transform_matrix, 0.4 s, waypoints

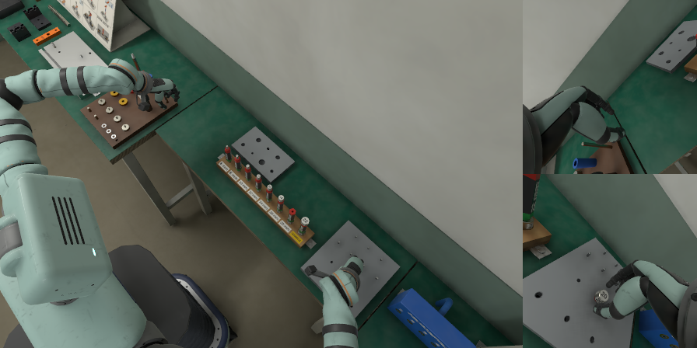R 551 -334 844, 0 1 -100, 100 0 0, 22, tips 12 16 105, 13 63 106, 5 37 62. L 520 377 952, 0 0 -100, -100 1 0, 17, tips 13 -19 104, 13 -60 106, 5 -37 62. Base. Camera 245 -327 1836, 31 33 -89, 72 -69 0
right matrix: 0.003 1.000 0.005 0.551 1.000 -0.003 0.008 -0.334 0.008 0.005 -1.000 0.844; gripper: 0.022; thumb: 0.012 0.016 0.105; index: 0.013 0.063 0.106; middle: 0.005 0.037 0.062
left matrix: -0.008 -1.000 -0.002 0.520 -1.000 0.008 0.000 0.377 0.000 0.002 -1.000 0.952; gripper: 0.017; thumb: 0.013 -0.019 0.104; index: 0.013 -0.060 0.106; middle: 0.005 -0.037 0.062
base: 0.000 0.000 0.000

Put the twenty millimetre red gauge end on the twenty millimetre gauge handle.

right matrix: 0.003 1.000 0.007 0.551 1.000 -0.003 0.008 -0.334 0.008 0.007 -1.000 0.835; gripper: 0.018; thumb: 0.013 0.018 0.105; index: 0.013 0.060 0.106
left matrix: -0.008 -1.000 -0.003 0.520 -1.000 0.008 -0.001 0.377 0.001 0.003 -1.000 0.952
